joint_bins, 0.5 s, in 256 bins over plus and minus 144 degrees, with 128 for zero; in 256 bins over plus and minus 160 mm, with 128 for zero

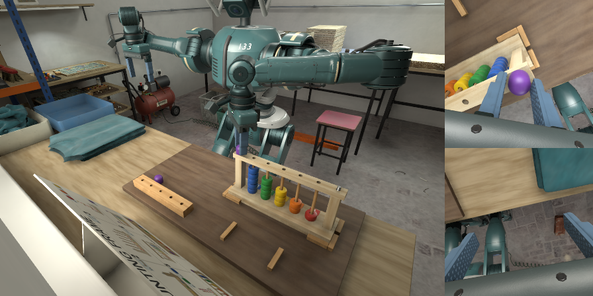R joints 120 82 -90 131 -66 110 -127, 286 -321 282, 0 0 -100, 0 -100 0, 110. L joints 108 58 -102 124 -81 87 -154, 371 217 181, 0 0 -100, -63 -78 0, 32. Torso joints 333. Base. Camera 848 534 530, -66 -53 -52, -61 79 -3

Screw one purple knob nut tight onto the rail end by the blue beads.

128 128 128 128 128 128 128 255 128 128 128 128 128 128 142 86 128 128 128 128
